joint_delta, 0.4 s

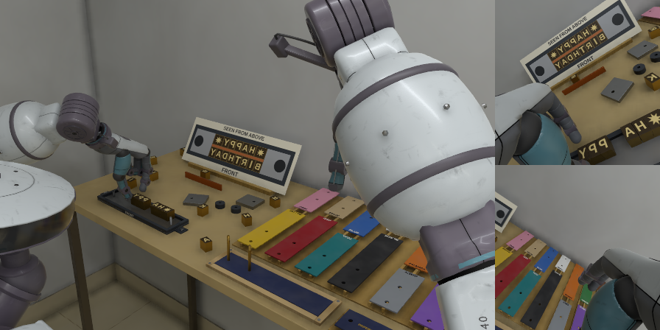R joints 163 62 -62 109 -88 110 -133, 651 -320 287, 0 0 -100, 100 0 0, 119, tips 21 -14 152, 30 130 154, 6 130 155. L joints 145 73 -71 131 74 -92 62, 677 300 45, 5 2 -100, -99 -11 -5, 16, tips 22 -33 153, 24 -82 154, 9 -56 79. Torso joints 79. Base. Camera 25 -616 562, 71 59 -38, 64 -77 1

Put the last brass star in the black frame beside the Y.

L516481515428518496435501t499501500i499498500m500503511 B500500500
